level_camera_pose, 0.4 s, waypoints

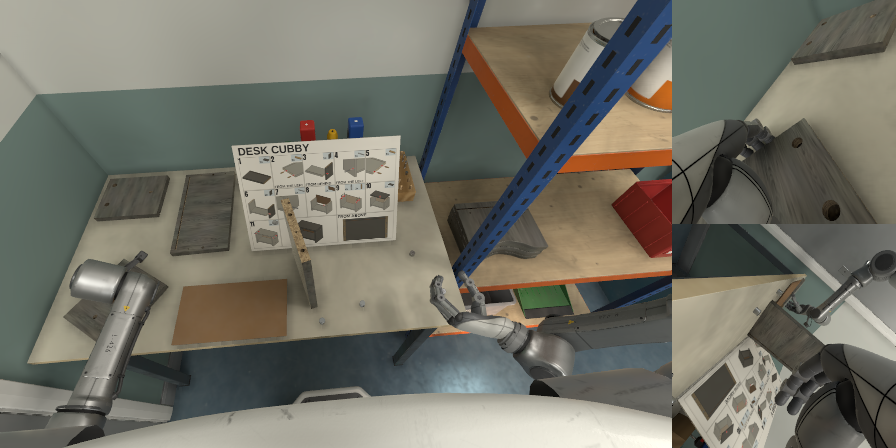R 261 663 290, -25 -5 97, -97 2 -24, 45, tips 14 20 134, 25 82 136, 6 81 135, -11 82 131. L -554 780 310, 3 100 -1, 89 -3 -45, 104, tips 6 35 117, 26 -135 119, 7 -135 120, -11 -135 116. Base. Head -5 56. Camera 1588, 0 83 56, 100 0 0
R565666322475495597403502476045t500500500i500500500m500500500r500500500 L362695328503600499589497455104t500500500i500500500m500500500r500500500 B500500500 E500500

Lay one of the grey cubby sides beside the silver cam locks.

Rr500500501 L363696323502600499598498483104t500492505i499503501m499502501r499504502
